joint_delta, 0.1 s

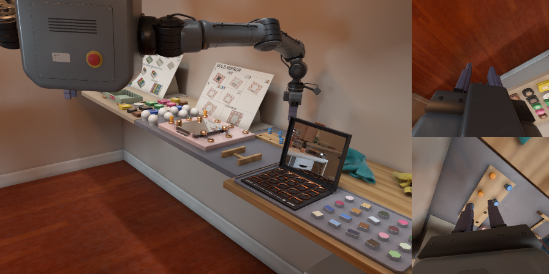R joints 103 69 -129 49 -72 21 -13, 414 -721 114, 0 0 -100, -100 9 0, 34. L joints 112 43 -126 105 -66 10 -128, 480 269 141, 0 0 -100, 99 -12 0, 38. Torso joints 493. Base. Camera -1100 -422 543, 94 4 -33, 6 -100 5

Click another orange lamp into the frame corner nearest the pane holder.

R427488508474559526511500 L499499500500500500500500 B500500500
